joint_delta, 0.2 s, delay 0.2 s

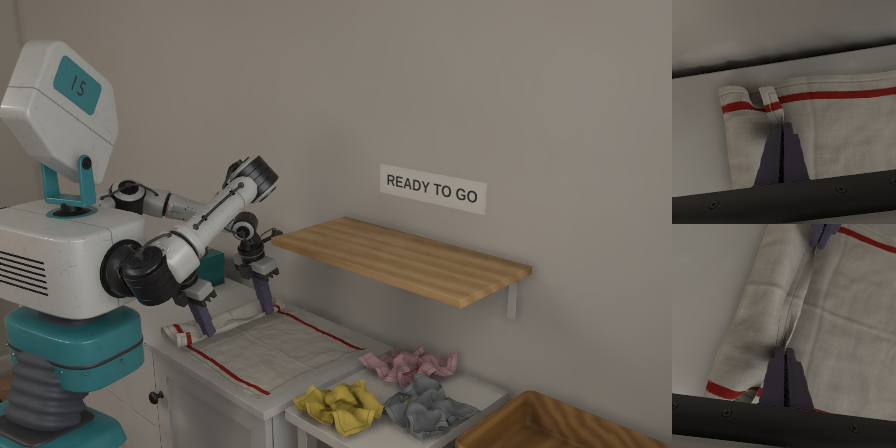R joints 119 10 -127 126 -106 59 123, 389 -58 68, 37 -3 -93, -9 -100 0, 2. L joints 98 -15 -119 49 -73 63 48, 577 -104 68, 24 -5 -97, -23 -97 0, 2. Torso joints 300. Base. Camera -827 -1206 839, 81 51 -29, 53 -85 -1

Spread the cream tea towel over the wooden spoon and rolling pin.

R503508499506500499497511 L500494502494501503500511 B500500500
